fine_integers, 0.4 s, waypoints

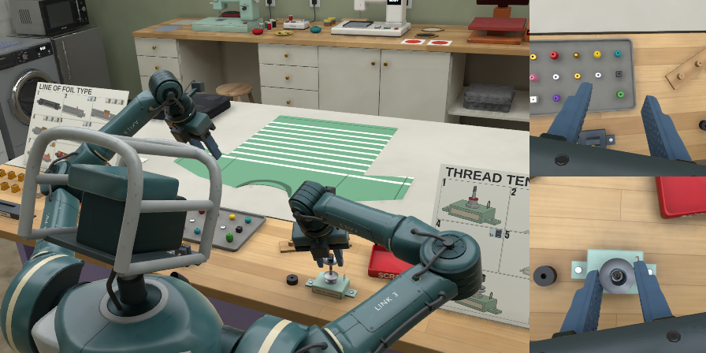R 487 -126 80, 42 -4 -91, 25 -96 16, 32. L 567 217 257, 46 -12 -88, -25 -97 0, 50. Base. Camera -444 -488 764, 79 43 -43, 46 -89 -6
48746,-12647,8004,29429,4277,6372,3209,56701,21699,25748,29622,-3759,7511,4978,0,0,0

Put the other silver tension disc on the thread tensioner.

48746,-12647,7604,29440,4366,6367,3011,56627,21780,25844,29625,-3758,7507,4978,21,25,0
